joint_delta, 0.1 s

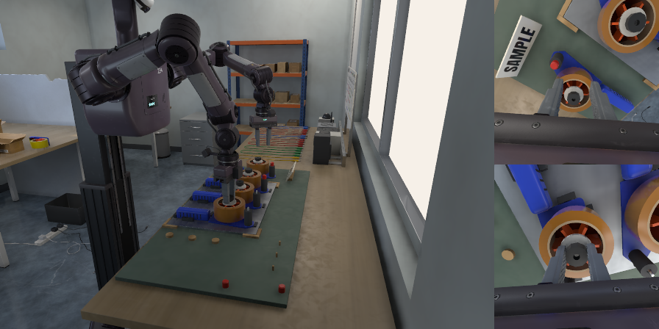R joints 113 10 -137 110 -43 9 -163, 403 -63 94, 0 0 -100, 23 97 0, 27. L joints 123 63 -133 109 -72 9 -109, 441 337 177, 0 -1 -100, -88 -48 1, 36. Torso joints 795. Base. Camera 698 -1018 551, -22 92 -32, 97 23 -1

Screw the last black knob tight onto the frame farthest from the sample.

R485514517496477493603492 L500499500500500500500500 B500500500
